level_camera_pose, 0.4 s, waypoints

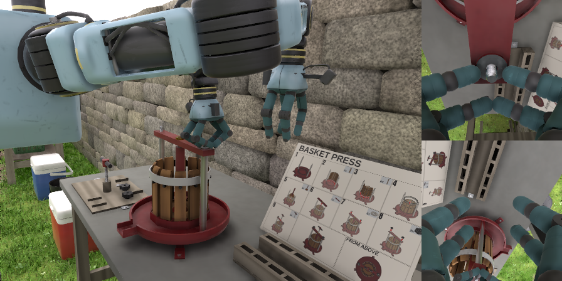R 156 122 646, 0 100 0, -58 0 -82, 44, tips 18 -30 131, 19 30 131, -19 30 131, -19 -29 131. L 1 209 800, 9 99 -7, 82 -3 57, 18, tips 19 17 108, 19 -18 108, -19 -6 109, -19 8 109. Base. Camera 493, 1 22 98, 100 -3 0
R539531411500600500442500418044t500500500i500500500m500500500r500500500 L500552450509599493582497557018t500500500i500500500m500500500r500500500 B500500500

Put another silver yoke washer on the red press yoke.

L500552450509599493582497557036t500509503i500491503m500480502r500518502
